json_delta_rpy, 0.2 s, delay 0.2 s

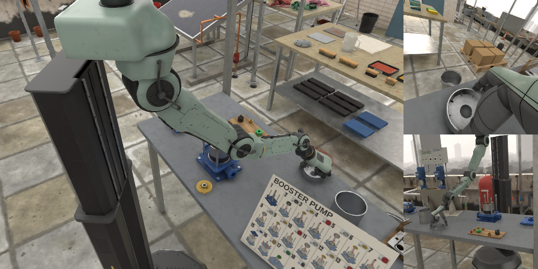R 712 353 31, 4 26 -97, 97 -24 -2, 77, tips 20 -10 148, 20 120 150, 8 52 89, -13 48 79. Base. Camera 238 -606 1049, -5 76 -65, 100 6 0

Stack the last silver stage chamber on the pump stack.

{"arm": {"position": {"x": 0.0, "y": -0.5, "z": -0.5}, "grip": 0.58, "thumb": {"thumb_x": 0.0, "thumb_y": 8.1, "thumb_z": 1.0}, "index": {"index_x": 0.0, "index_y": -5.6, "index_z": 0.5}}}
